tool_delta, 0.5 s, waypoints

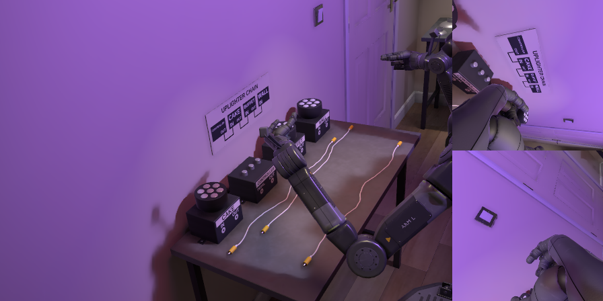R 539 624 1724, -96 1 29, 29 22 93, 38, tips 15 9 124, 15 82 125, 6 44 74, -10 40 66, -22 39 60. L 92 603 1241, 48 -29 83, 67 -48 -56, 39, tips 15 -9 124, 15 -83 125, 6 -43 74, -10 -40 66, -22 -39 60. Base. Camera 962, -7 48 87, 99 14 0

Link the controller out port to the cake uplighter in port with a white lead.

R562517617510472476480t500512500i500486500m500500501r500500500l501500500 L516485444488539477479t500487500i500515500m500500500r500500500l501500500 B500500500
